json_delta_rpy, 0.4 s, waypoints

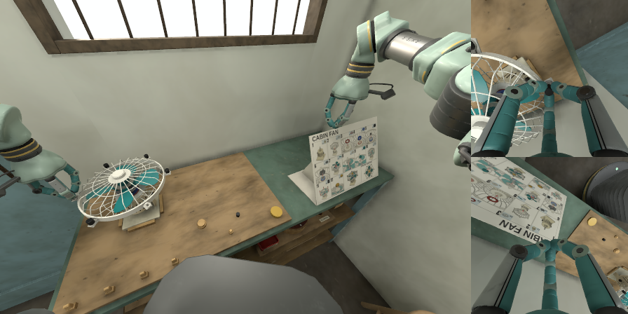R 640 -263 335, 0 0 -100, -50 86 0, 0, tips 0 -6 146, 7 5 147, -6 5 147. L 333 549 206, 0 0 -100, -52 85 0, 9, tips 0 11 146, 11 -6 145, -11 -7 146. Base. Camera 110 13 593, 76 10 -64, 13 -99 0

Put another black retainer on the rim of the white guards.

{"right": {"position": {"x": 0.1, "y": 0.0, "z": 0.1}, "thumb": {"thumb_x": 0.0, "thumb_y": 3.7, "thumb_z": -2.1}, "index": {"index_x": -4.6, "index_y": -2.7, "index_z": -2.7}, "middle": {"middle_x": 4.8, "middle_y": -2.2, "middle_z": -2.6}}, "left": {"position": {"x": -0.2, "y": -0.1, "z": -9.1}, "grip": 0.00, "thumb": {"thumb_x": 0.0, "thumb_y": -11.1, "thumb_z": -5.8}, "index": {"index_x": -13.8, "index_y": 6.5, "index_z": -8.1}, "middle": {"middle_x": 15.2, "middle_y": 9.9, "middle_z": -9.1}}}
